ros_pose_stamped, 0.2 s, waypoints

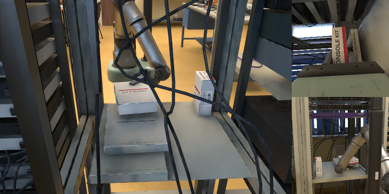R 659 50 104, 81 -59 -1, -2 -1 -100, 39. Base. Camera 1481 53 468, -90 5 -43, 5 100 1
pose: {position: {x: 0.6586, y: 0.0502, z: 0.1039}, orientation: {x: -0.329, y: 0.629, z: -0.632, w: 0.312}}
gripper: {position: 0.0395}
base: {forward: 0.0000, left: 0.0000, turn_left: 0.000}

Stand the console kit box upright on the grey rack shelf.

pose: {position: {x: 0.6673, y: 0.0710, z: 0.1212}, orientation: {x: -0.383, y: 0.607, z: -0.629, w: 0.300}}
gripper: {position: 0.0003}
